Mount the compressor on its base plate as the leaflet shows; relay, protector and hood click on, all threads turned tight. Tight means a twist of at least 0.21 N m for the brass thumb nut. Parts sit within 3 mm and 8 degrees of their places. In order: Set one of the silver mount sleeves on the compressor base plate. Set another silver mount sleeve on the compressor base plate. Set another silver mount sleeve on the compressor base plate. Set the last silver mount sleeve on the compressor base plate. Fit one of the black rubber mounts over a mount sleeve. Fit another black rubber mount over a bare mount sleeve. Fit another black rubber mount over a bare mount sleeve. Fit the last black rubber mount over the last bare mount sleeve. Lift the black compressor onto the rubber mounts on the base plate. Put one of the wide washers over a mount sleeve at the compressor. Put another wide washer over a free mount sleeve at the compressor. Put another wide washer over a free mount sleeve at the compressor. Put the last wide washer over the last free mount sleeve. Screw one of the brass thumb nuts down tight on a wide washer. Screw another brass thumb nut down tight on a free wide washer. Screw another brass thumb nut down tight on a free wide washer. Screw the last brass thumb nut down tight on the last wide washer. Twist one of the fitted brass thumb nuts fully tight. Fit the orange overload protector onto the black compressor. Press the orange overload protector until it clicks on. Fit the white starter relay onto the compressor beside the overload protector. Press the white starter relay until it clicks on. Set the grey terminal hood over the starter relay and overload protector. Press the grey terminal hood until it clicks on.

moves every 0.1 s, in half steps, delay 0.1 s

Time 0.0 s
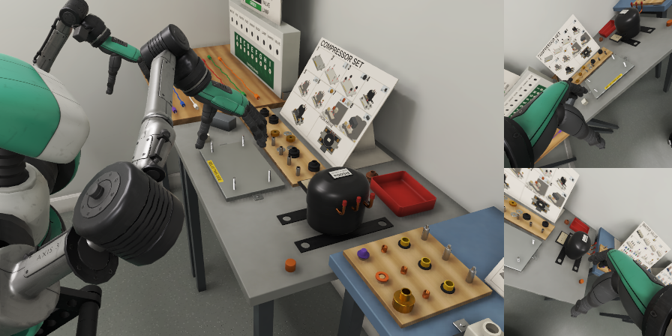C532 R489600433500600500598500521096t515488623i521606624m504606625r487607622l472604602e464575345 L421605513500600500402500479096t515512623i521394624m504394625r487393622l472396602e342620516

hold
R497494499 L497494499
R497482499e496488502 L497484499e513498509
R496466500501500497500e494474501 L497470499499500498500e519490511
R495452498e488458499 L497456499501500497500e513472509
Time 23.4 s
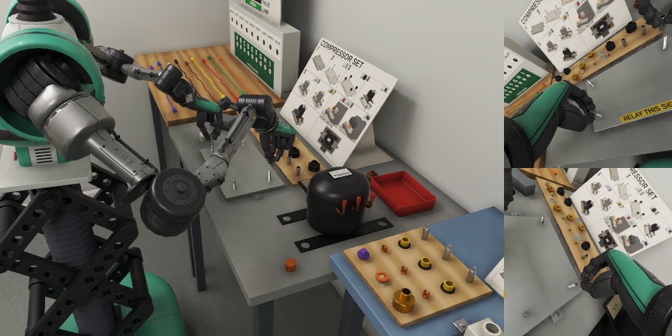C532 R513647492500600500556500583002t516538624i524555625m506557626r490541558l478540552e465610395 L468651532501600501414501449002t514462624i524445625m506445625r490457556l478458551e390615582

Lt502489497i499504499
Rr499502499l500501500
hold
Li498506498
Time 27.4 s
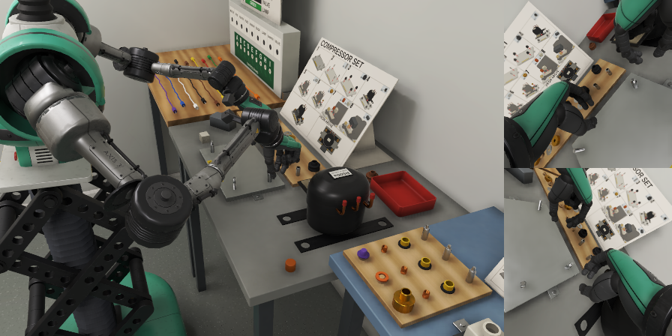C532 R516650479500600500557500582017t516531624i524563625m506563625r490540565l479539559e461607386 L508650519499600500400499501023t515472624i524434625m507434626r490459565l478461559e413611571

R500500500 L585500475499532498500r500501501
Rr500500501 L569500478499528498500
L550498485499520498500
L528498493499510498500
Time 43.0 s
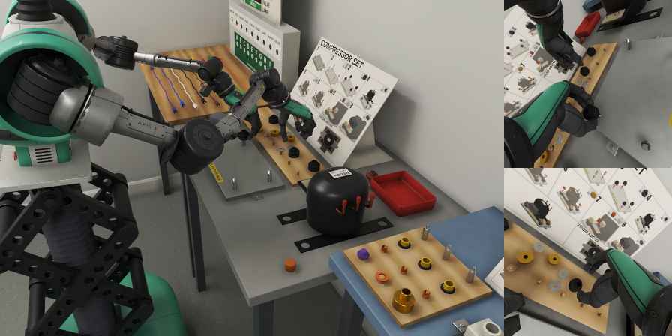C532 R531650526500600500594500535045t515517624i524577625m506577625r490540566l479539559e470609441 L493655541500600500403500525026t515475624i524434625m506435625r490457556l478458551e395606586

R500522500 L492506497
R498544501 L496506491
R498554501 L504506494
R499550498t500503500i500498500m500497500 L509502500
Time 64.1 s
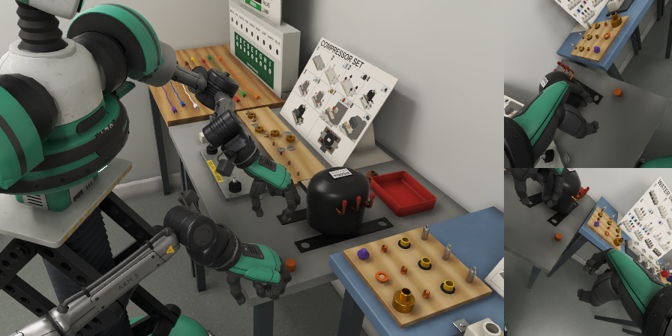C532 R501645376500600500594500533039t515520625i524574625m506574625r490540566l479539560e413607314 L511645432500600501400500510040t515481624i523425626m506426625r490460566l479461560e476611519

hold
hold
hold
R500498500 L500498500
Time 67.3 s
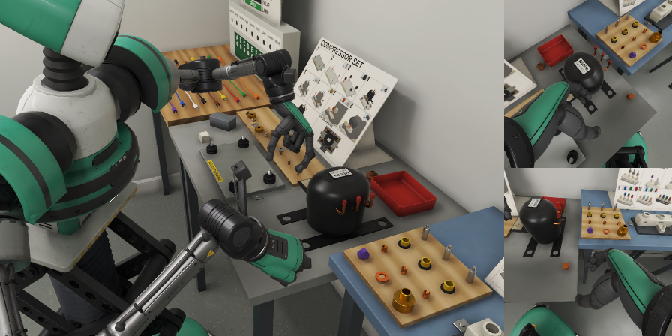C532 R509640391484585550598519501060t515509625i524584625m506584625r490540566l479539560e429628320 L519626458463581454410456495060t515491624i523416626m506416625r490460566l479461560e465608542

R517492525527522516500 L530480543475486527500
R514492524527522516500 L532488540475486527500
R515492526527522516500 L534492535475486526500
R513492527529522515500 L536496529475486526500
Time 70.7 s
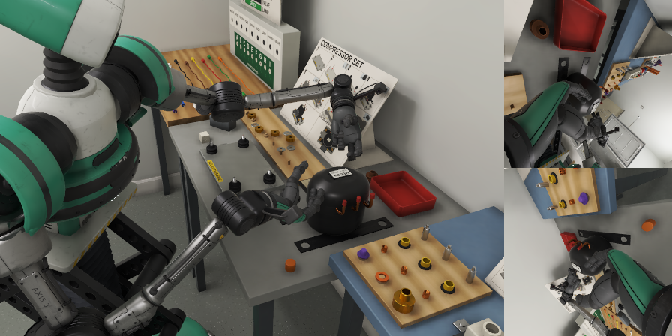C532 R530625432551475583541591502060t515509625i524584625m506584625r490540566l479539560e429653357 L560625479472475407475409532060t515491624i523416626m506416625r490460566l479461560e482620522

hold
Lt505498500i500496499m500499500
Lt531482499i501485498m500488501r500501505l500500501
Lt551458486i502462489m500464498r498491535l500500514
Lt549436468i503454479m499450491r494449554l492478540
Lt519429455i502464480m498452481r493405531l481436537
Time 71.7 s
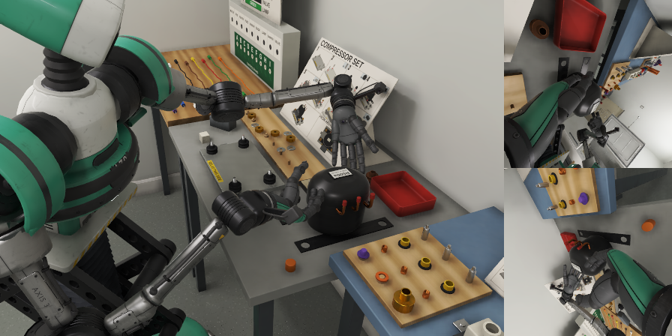C532 R530625432551475583541591502060t515509625i524584625m506584625r490540566l479539560e429653357 L560625479472475407475409532029t561400576i527361602m504350605r482364606l460385593e482620522

Rt505502500i500504500m500501500 Lt495498500r500493493l500496496
Rt531519499i501519497m500512502r500500505l500500501 Lr500496495
Rt551542486i502539488m500536498r498509535l499500514 Ll500498497
Rt549563468i502544480m499550490r494552553l492520539 Ll500498497
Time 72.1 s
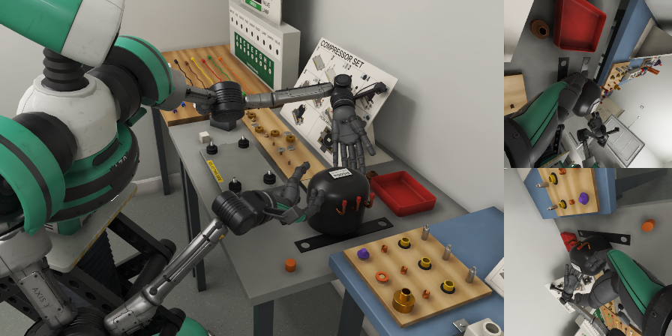C532 R530625432551475583541591502061t524513625i524591625m506587626r490540567l479539560e429653357 L560625479472475407475409532029t556396574i527357597m504347602r483355598l460379587e482620522

Rt519571455i501536478m498547482r492595531l483562537 Ll500498498
Rt489558460i501521483m498529484r495588500l481578512 Ll500498498
Rt481533478i501511490r499550482l487558490
Rt488512492m500509491l497525486 Ll500498498
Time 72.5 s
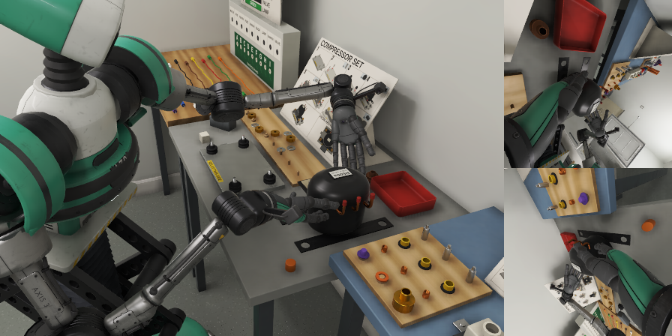C532 R530625432551475583541591502035t570591581i526639602m505644611r483624614l463594603e429653357 L560625479472475407475409532029t555396574i527357597m504347602r483355597l460378586e482620522

Rt494503500m500506493r500508492l500508493
R502504499i500501498r499507493l500506494 L503502496l499499498
R507512501t498500501l500504496 L507506488
R513516509i500502498 L505510478
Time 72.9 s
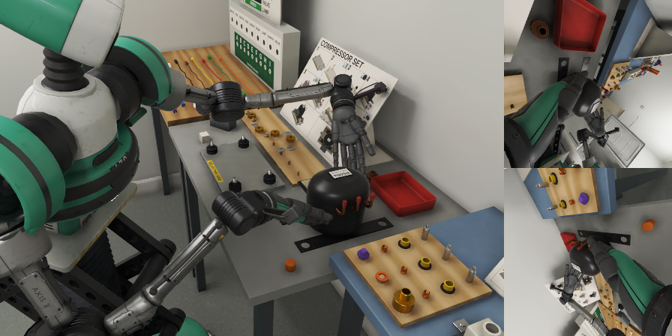C532 R530626432551475583541591502029t556604574i527643598m504653602r482644598l460622586e428653357 L560625479472475407475409532029t555396574i527357597m504347602r483355597l460377585e482620521

R518514520i500501498 L493510472l500499499
R519508526i500502498 L483508473
R518502529i500499500 L478504473
R516498528 L479500475l500499498
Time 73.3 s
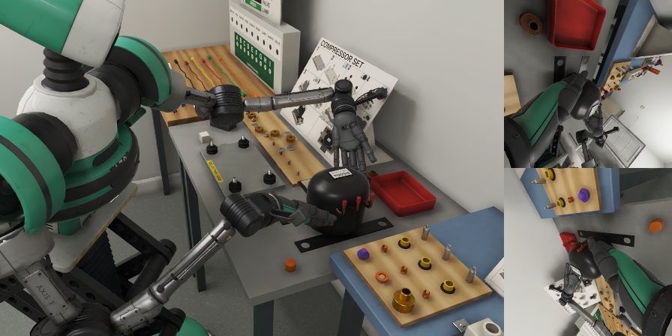C532 R533628436550475583541591502030t555604575i527644596m504653602r482645597l460623585e431653360 L559627474472475407475409532029t555396574i527357597m504347602r483355597l460377585e481623522

R512500525 L480498476
R510500526 L482500477
R511500528m499498502 L482502477r498500501l500499499
R511500532m498496506r500498503 L481504474496504502500m497502503
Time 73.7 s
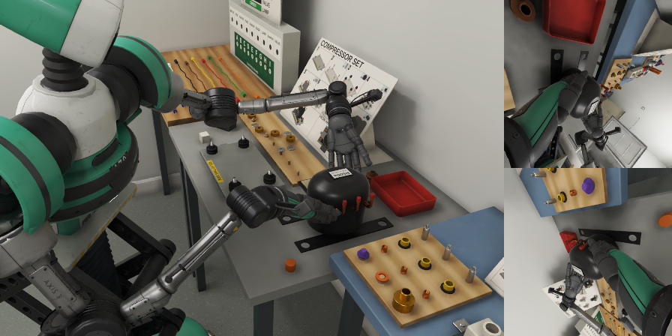C532 R536628440551477583540591500031t555604575i527643597m506657597r482647595l460623585e434652364 L555627469473477407473409530031t555396574i527357597m507344598r486353595l460378587e477625524

R515500537m496494508r500496505 L479506470m496503504r496502503
R515500535m495492511r500496506 L482508471r495505506l499498498
Ri500499501m494492511r500493509 Lm494505508r495506508
R508500527516496492500m494491512 L491510477m494507510r493507509
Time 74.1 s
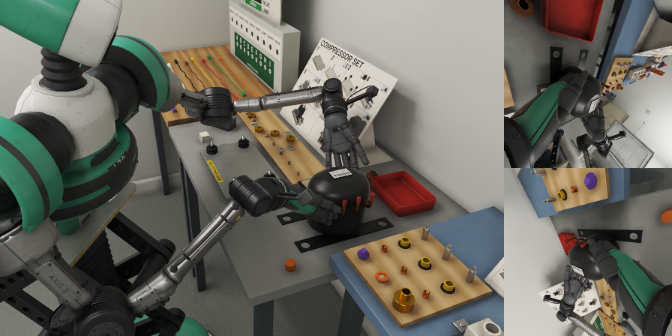C532 R537628443553483583538592495033t555604575i527643596m508661592r482651589l460623585e437651367 L553626467473482405469409526033t555396574i527356596m510340593r489350591l460377585e474626526

Ri499499502m493489514r500491511 Lm493508511r492508510
R507500523m493488515 Lm492509512r491509511
R507496523i499499502m492487515r500490512 L492506479m492510513r490510511
R507490523i499500500m491486516r500489513 L491502477i499501500m491511513r489511512
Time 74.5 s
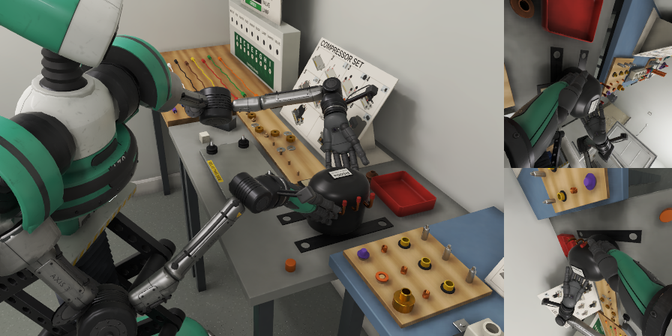C532 R538629443554485582537593493033t555604575i527643597m508660593r482651590l460623585e437651368 L553627467473484405469408525033t555396574i527356596m510340594r489350591l460377585e474626526

R506482526m491486516r501488513e498500501 L491494476m491512514r489511512
R504474527m492485517r502488514 L491488476m490513515r488511511
R503466525m492484518r503487515 L489482477m489513515r488512512
R501460526i501500500m493483519r504486517 L487476477m491516517r488513513
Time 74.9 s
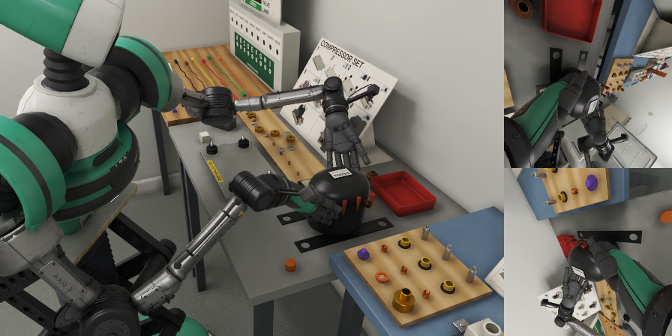C532 R538628443555486583536593492033t555604575i526643597m505660593r479650589l460623585e438650367 L554626467473484405469408524033t555396574i526357597m506340593r485350590l460377585e474625526

R499454525m494480521r505484518 L485470478m492518519r489514515
R497450526m496479523r506483520 L484464481m494519521r491516517e505500496
R497446526m497477524r506482520 L484462481m495521523r494517518e505500496
R499444525m497477525r506481521 L484456481i500501501m496523525r498517519
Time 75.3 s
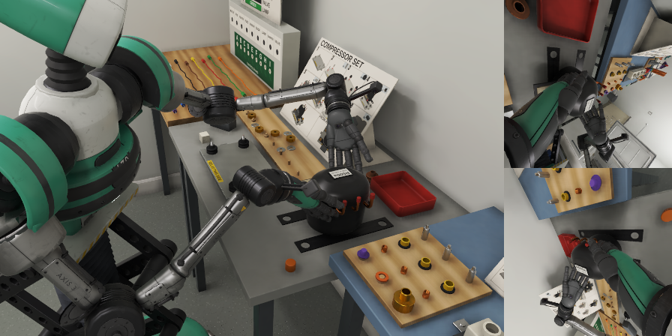C532 R539625443554486583535593493035t555604575i525646593m502661592r480651589l460623585e440649367 L554623466473484405470408525034t555396574i526357596m502338589r473350588l460376585e475624526

R496436524i503496505m498475526r507480522 L483448479m498525527r502517520
R495430522i504496505m499474526r508479523 L481442478m498527529r506521524
R492434521i505495506m500472528r508477524 L480444476m500529531r508522525
R494438520i505494507m500471528r509476524 L479450475m501531533r509522525
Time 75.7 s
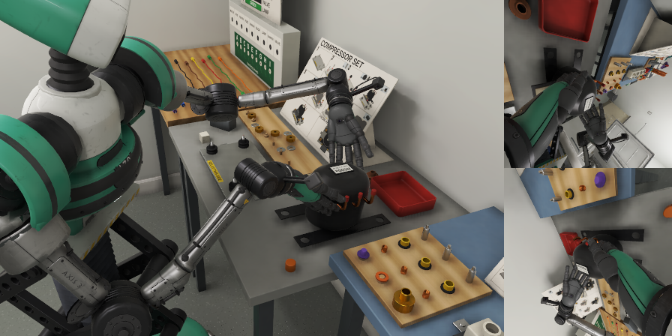C532 R539621443554486583534594494034t555604575i525646593m501661592r479651589l460623585e442649368 L555620467473483405472407524034t555396574i527357596m498337587r469349587l460376585e476622527

Rm501470528r509474525 L481458474m502532533r510521524
Ri504495506m501469528r509473525 Lm502533534r511523525
R494462525i503495505m500470527 L481470474i498500502m502533533r512525526
Rm500470527r507472525 Lm503533532r511526526
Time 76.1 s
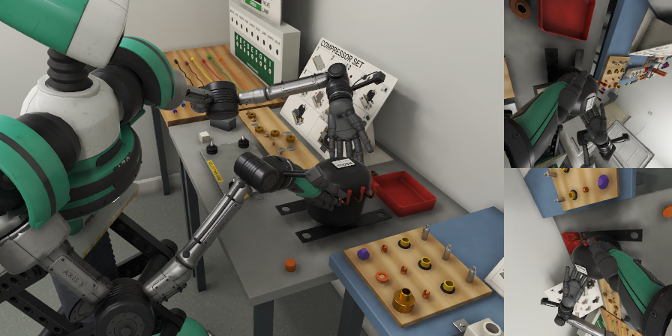C532 R539619443554487583534594493032t555604575i527644597m503659595r482649591l460623585e443648368 L555617467473484405472407523034t555396574i528357596m501338589r472350590l460376585e476621527

Rr507471525 Li498500501r511527525
Rm499470526r507471525 Lm500533531r512529526
Rm499469526r506470524 Lm499532530r510530526
Ri501498503r506470524 L482468471478504504500r510529525
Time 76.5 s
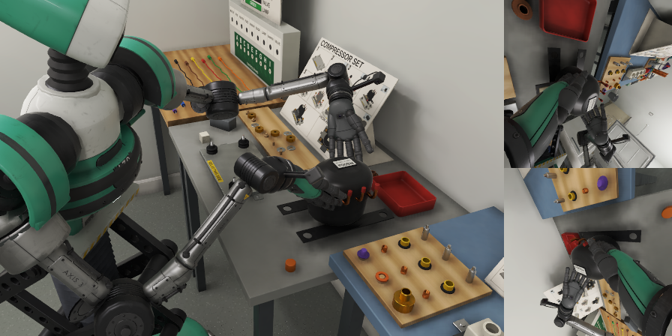C532 R539619442555487583534594492031t555604575i528642598m505657597r483648594l460623585e443648368 L555618467473485405472407523033t555396574i527356597m506340592r478352593l460376585e476621528

Ri500498502 Lm496532529r511529525
Rm499469525 L479466470i499500500r511530525
Lm495531529r511530524
Ri500499501 Lm494532528
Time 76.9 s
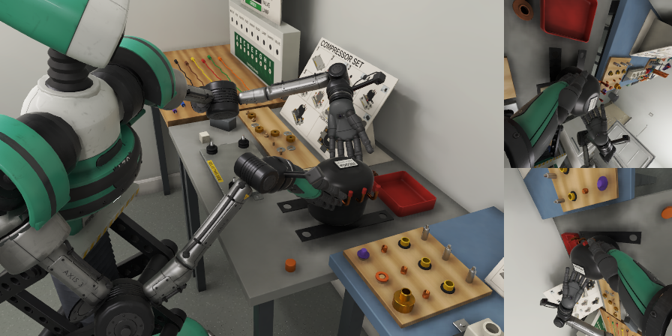C532 R540619442555487583533594492030t555604575i528642598m505656598r483647595l460623585e443648368 L555618467473485405473406522033t555396574i526356597m508340593r481352594l460376585e477621528

Li500499499r510530524
Rm499470525r505471523 Li501499498
Ri500499501 L479468470m492531527
R493454528i500499501
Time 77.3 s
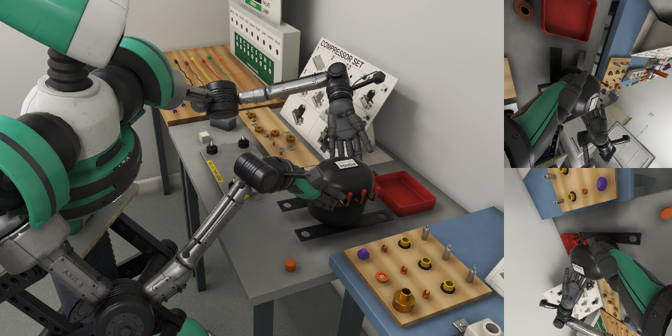C532 R539619442555488583533594492030t555604575i527642598m504656598r482646596l460623585e443648368 L555618467473485405472406522032t555396574i526356596m509342595r482354595l460376585e476621528

R491448527 L479460475475504503500i501499498m491530527
R487438524521494479500r506472522 L479450479474504501500i500499498
R487426524520494477500 L478438482m490531527
R487418524517494476500r507473521 L477430480475506499500i500498497m492532527
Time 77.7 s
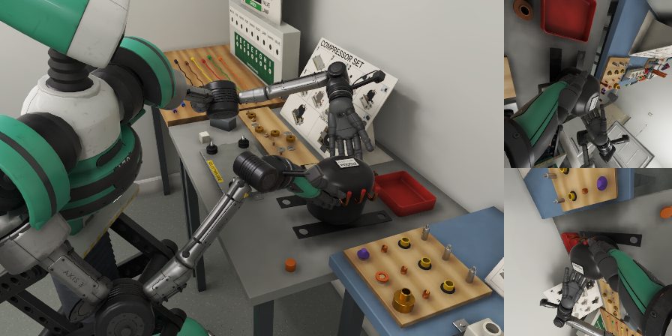C532 R539618442555487583534594492031t555604575i526643597m502656598r481645597l460623585e443648368 L555616468474484405472407523031t555396574i527358599m505342596r484354595l460376585e476621528

R491414522516494477500i501499502m503470525e517486507 L476424478l500500499
R492412520i501500500r507477517e524480495 L477424475476504500500i500500499m498532527l499500500
R494428516515488480500i500501499m504469526r507478516e523480482 L478450473477500502500m501530524r501521513l500499498
R504470509510482484500m505470523r500504497e513488472 L483478479479492501500i500500499m504521515r498495497l500499498
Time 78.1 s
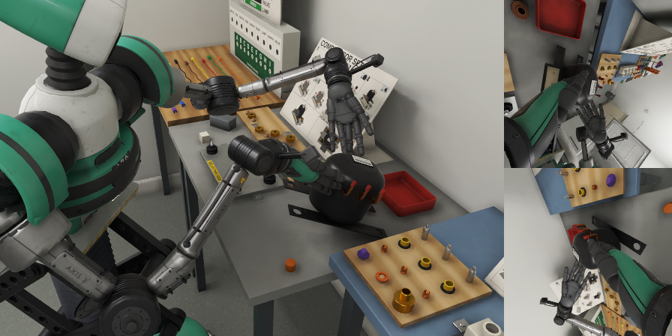C532 R537606444553484583539592494029t555604575i527642598m500654600r486626614l460623585e448644367 L553605468473482406469409527025t555396574i526359601m496353608r490376614l460378586e477618529

R513498494506478490500m502508495r496517488e505492464 L491500500485482501500i501496495m505485489r496479486
R507500492503474492500m500520486r495519486e510486455 L487502504490476498500m502477482r496477484
R502496490502474495500m499519486r497512490e516474450 L479496503495476498500m503479483r496486489
R501496488500476496500m499511490r498509491e519468451 L479494499496478497500r496491491
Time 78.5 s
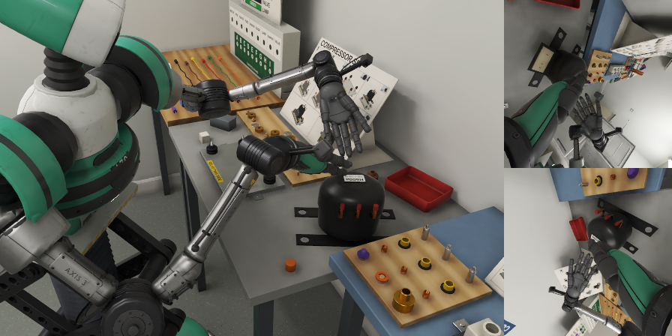C532 R538602444539477589545589503022t555604575i527643597m505639616r485636606l460623585e451640361 L550602466483473405465412531023t555396574i526360601m502357612r486364606l461379587e469623532

R505494487501480497500m500508491e515470462 L486494498499482498500m502496496
R506498490500484500500e513474472 L490500498500484500500
R506498495500486500500e512478479 L493498499500488500500
R503498496499490498500e510482484 L495498498500490500500
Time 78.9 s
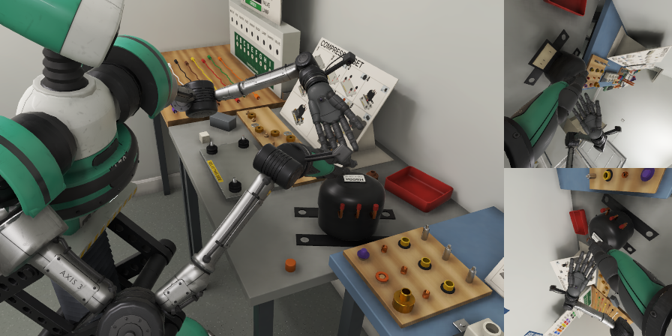C532 R538602442526476594545589510029t555604575i527643597m504652603r483645598l460623585e454634353 L547602465496473404460412527028t555396574i527360601m504347602r482356598l461379587e461624536

R501498497499494498500
L497496499
hold
hold
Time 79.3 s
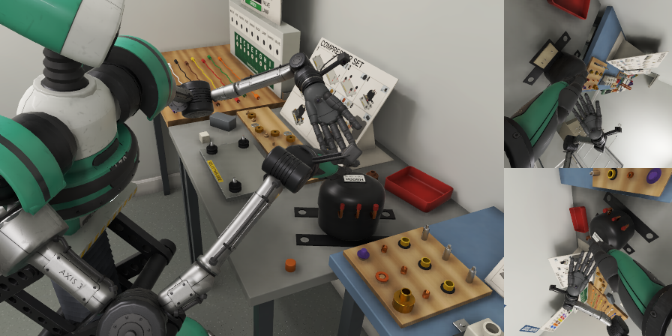C532 R539602441521476595545588512029t555604575i527643597m504653602r483645598l460623585e455632350 L547602465500473404459412525028t555396574i527360601m504347602r482355597l461379587e459625537

hold
hold
hold
R498496501
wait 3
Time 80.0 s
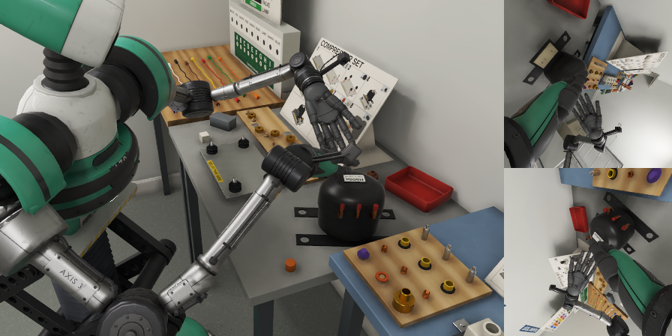C532 R538601442521476595545588512029t555604575i527643597m504653602r483645598l460623585e455632351 L547602465500473404459412525028t555396574i527360601m504347602r482355597l461379587e459625537

R500490500e505488493
R500480500e511480486
R499474498e513476485
R499476498e512480488
R498482501500500500500e507484492
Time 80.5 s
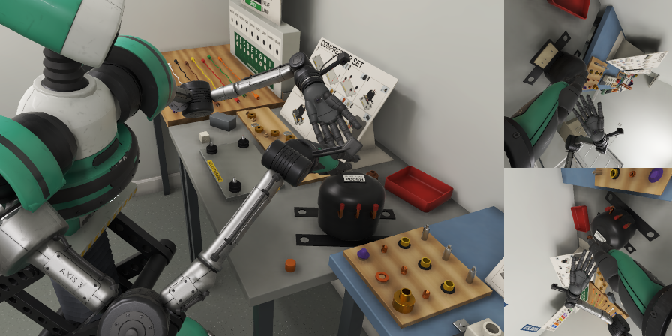C532 R538599442521476595545588512029t555604575i527643597m504653602r483645598l460623585e457629348 L547602465500472404459412525028t555396574i527360601m504347602r482355597l461379587e459625537

R498494501
hold
hold
hold
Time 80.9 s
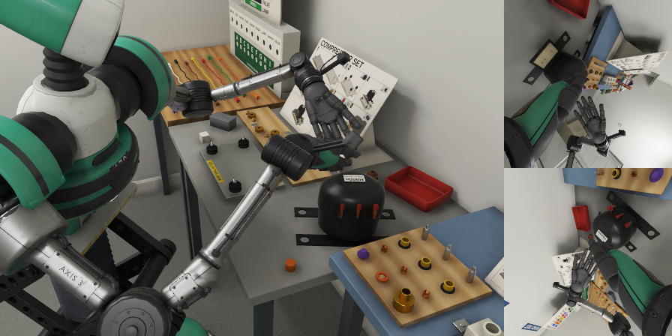C532 R538596442521476595545588512029t555604575i527643597m504653602r483645598l460623585e458627347 L547602465500473404459412525028t555396574i527360601m504347602r482355597l461379587e459625537

hold
B499502500
B495507500
B489514500
B483522501
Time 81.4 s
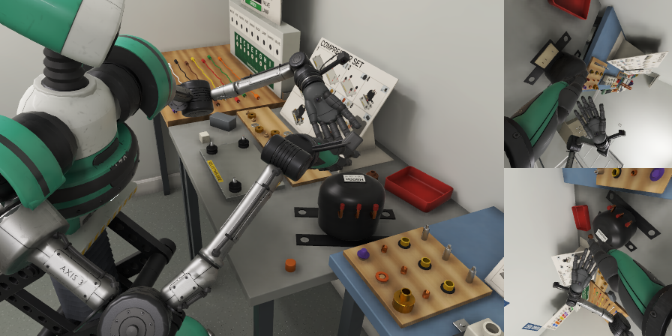C532 R538597444521476595545589513029t555604575i527643597m504653602r483645598l460623585e457627350 L546602467500473404459412525028t555396574i527360601m504347602r482355597l461379587e457625540

L495498507497500499500 B479528501
B475533501
B473536501
B471538501
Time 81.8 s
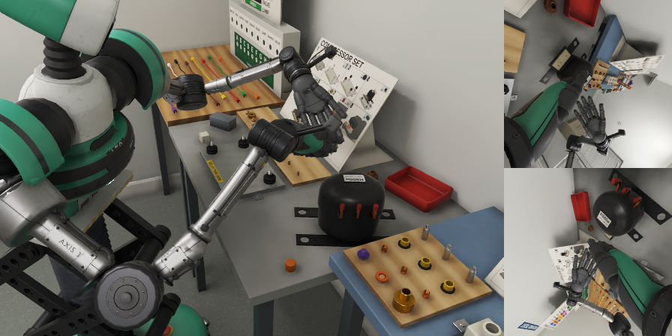C532 R532597458520476595545588512029t555604575i527643597m504653602r483645598l460623585e453627361 L540602481501472404459412526028t555396574i527360601m504347602r482355597l461379587e453625551

B471539501
B472537501
B475534501
B478529501
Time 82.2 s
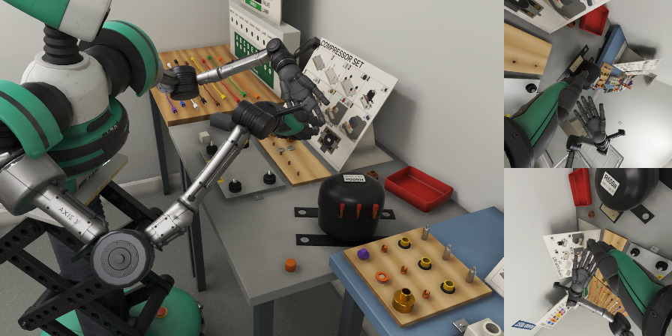C532 R524596477520477595545588512029t555604575i527643597m504653602r483645598l460623585e445627380 L532602501501472404459413526028t555396574i527360601m504347602r482355597l461379587e445625569

B482524500
B487517500
B493509500
hold
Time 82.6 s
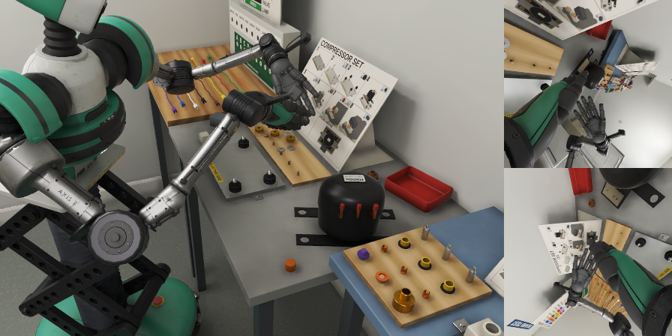C532 R520596488520477595545588512029t555604575i527643597m504653602r483645598l460623585e441627392 L528602511501472404459413526028t555396574i527360601m504347602r482355597l461379587e440625581

hold
L502500495
hold
hold
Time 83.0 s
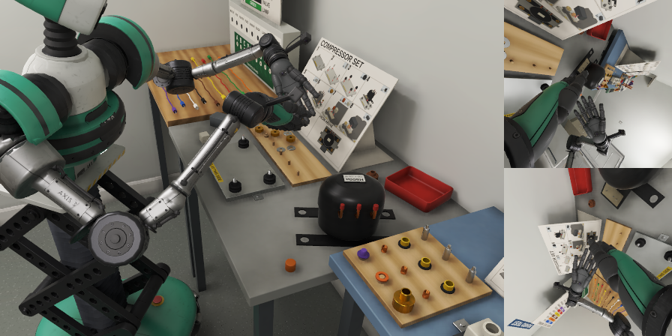C532 R520597487520476595545588513029t555604575i527643597m504653602r483645598l460623585e440627393 L528602510501472404459412525028t555396574i527360601m504347602r482355597l461379587e440625582

hold
hold
hold
hold
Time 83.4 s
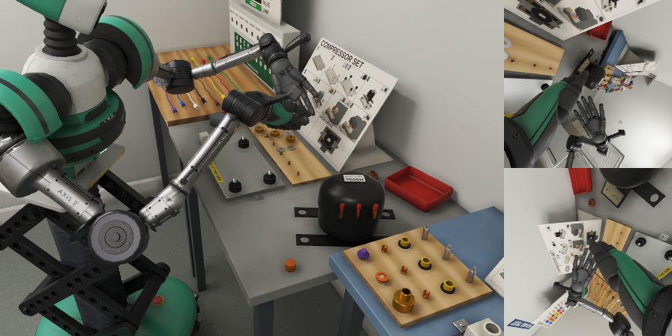C532 R520596487520476595545588512029t555604575i527643597m504653602r483645598l460623585e440627393 L528602511501472404459412525028t555396574i527360601m504347602r482355597l461379587e439625582

hold
R495502480500504500500 L505504496506502495500
R490506456501508502500 L511510490513506489500
R483512428501514502500 L516514481519510484500
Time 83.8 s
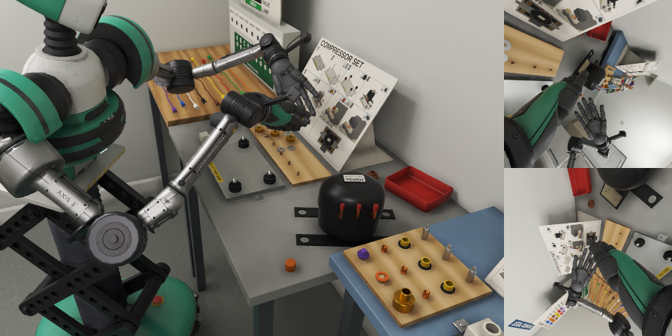C532 R520597485522476595545589512029t555604575i527643597m504653602r483645598l460623585e440627392 L529603511499474403457413523028t555396574i527360601m504347602r482355597l461379587e440625582

R479514410502516504500 L520518477524512482500
R477514400504518503500 L522518476527514478500
R478514399504518503500 L523520478529514477500
R478514399501518502500e431506440 L522520476529514477500
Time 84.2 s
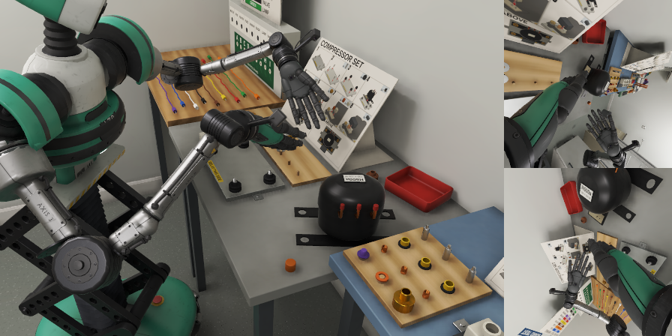C532 R516600466534476591544589508029t555604575i527643597m504653602r483645598l460623585e429631381 L533607506488492401447416513028t555396574i527360601m504347602r482355597l461379587e447622580

R477514400501518502500e428500442 L522520476529512477500
R477516400504518503500e425498445 L523520474529512477500
R477516400504518503500e424494452 L523520474529512477500
R479516401502518504500 L521520474529514477500
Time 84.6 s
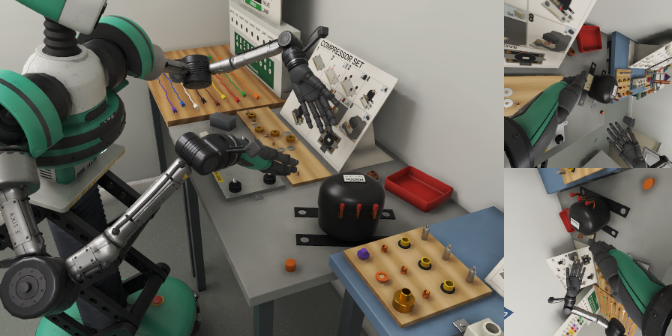C532 R511603445546475585543590503029t555604575i527643597m504653602r483645598l460623585e414632369 L537613501479515403434425502028t555396574i527360601m504347602r482355597l461379587e455619577

R479512406502518504500 L521520474529514477500
R483512422501514502500 L520522473527514478500
R487508444503510501500 L521520474527512478500
R493504472503506501500 L521520474529512477500
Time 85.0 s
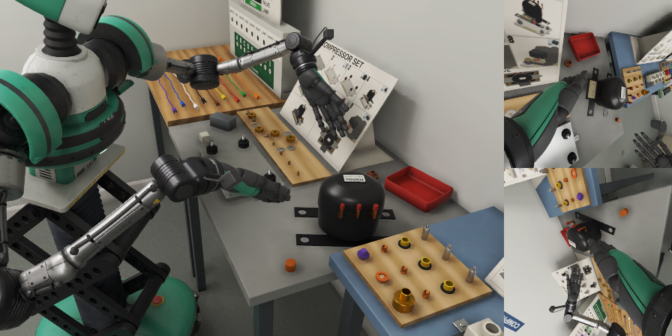C532 R508606427556476579541591499029t555604575i527643597m504653602r483645598l460623585e399629361 L541618496474538411423436496028t555396574i527360601m504347602r482355597l461379587e462617571

R497500490 L521520474529512477500
R500500500 L520520473527514478500
L520522473527514478500
L519522471529514477500
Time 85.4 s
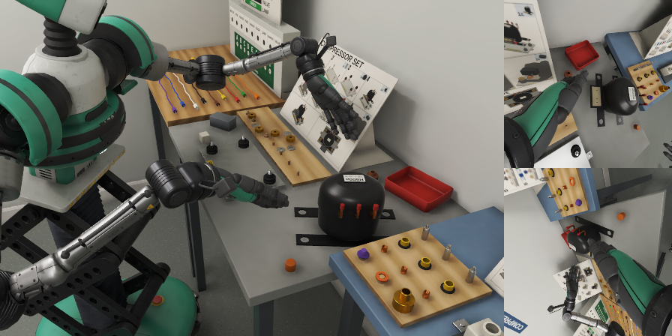C532 R507606424558475578541591499029t555604575i527643597m504653602r483645598l460623585e396628360 L546623491473559424413451492028t555396574i527360601m504347602r482355597l461379587e467615566

L520520473529512477500
L518520473529512477500
L517522472527514478500
L517522472526514476500
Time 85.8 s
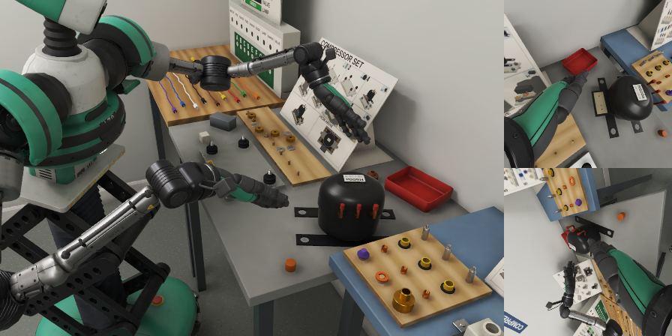C532 R507606424558475578541591499029t555604575i527643597m504653602r483645598l460623585e396628360 L550629486478577441406467492028t555396574i527360601m504347602r482355597l461379587e472614560

L517522472526514476500
L517522472529512477500
L517524470529512477500
L517524472527514478500
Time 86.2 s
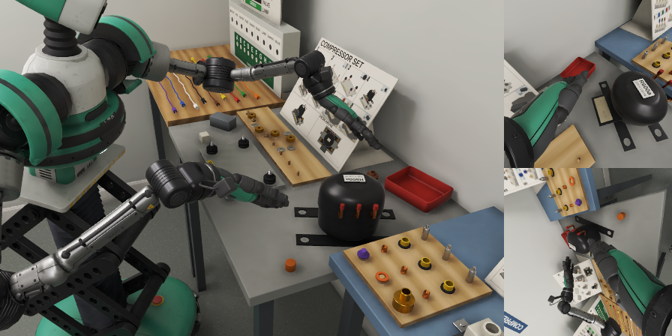C532 R507606424558475578541591499029t555604575i527643597m504653602r483645598l460623585e396628360 L554634480487590460401484497028t555396574i527360601m504347602r482355597l461379587e475613554

L518524473527514478500
L516518477522510481500
L510514484515508486500
L505506491507504492500
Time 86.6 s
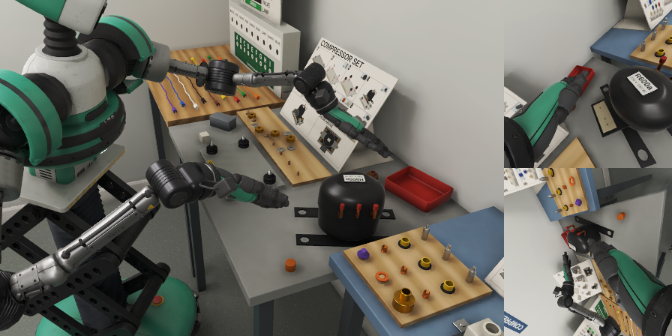C532 R507606424558475578541591499029t555604575i527643597m504653602r483645598l460623585e396628360 L558639476497597477400498504028t555396574i527360601m504347602r482355597l461379587e478613549

hold
hold
L498500501500500500500
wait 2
R500500500
